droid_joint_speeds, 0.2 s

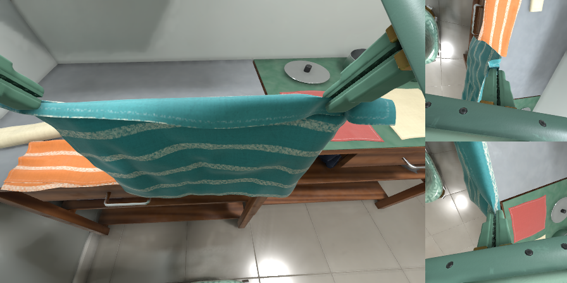R joints 154 41 -78 132 -100 121 -37, 365 -143 1069, 37 -1 -93, 93 0 37, 2. L joints 163 45 -86 130 165 -118 37, 365 160 1088, 38 1 -92, 92 -1 38, 2. Torso joints 155. Base. Head -3 52. Camera 231 -4 1177, 61 -3 -79, -5 -100 0

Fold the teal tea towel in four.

[-0.15, 0.01, -0.02, 0.12, -0.01, -0.10, 0.13, 0.97, -0.29, 0.01, 0.15, 0.13, -0.08, -0.04, 0.16, 0.97, 0.004, 0.000, 0.000, 0.00, 0.00, 0.00]
